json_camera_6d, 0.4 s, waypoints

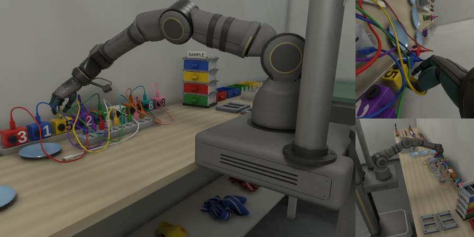R -370 -25 985, -41 73 55, -64 20 -74, 10, tips 13 23 104, 13 56 105, 5 36 63. Base. Camera 326, 0 -96 -26
{"arm": {"position": [-0.370, -0.025, 0.985], "rotation": [0.649, 0.657, -0.383, -0.641, 0.202, -0.740], "gripper": 0.010, "thumb": [0.013, 0.023, 0.104], "index": [0.013, 0.056, 0.105], "middle": [0.005, 0.036, 0.063]}, "base": [0.000, 0.000, 0.000]}

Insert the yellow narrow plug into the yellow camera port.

{"arm": {"position": [-0.371, -0.026, 0.985], "rotation": [0.649, 0.658, -0.383, -0.641, 0.202, -0.740], "gripper": 0.000, "thumb": [0.013, 0.030, 0.104], "index": [0.013, 0.049, 0.105], "middle": [0.005, 0.036, 0.063]}, "base": [0.000, 0.000, 0.000]}
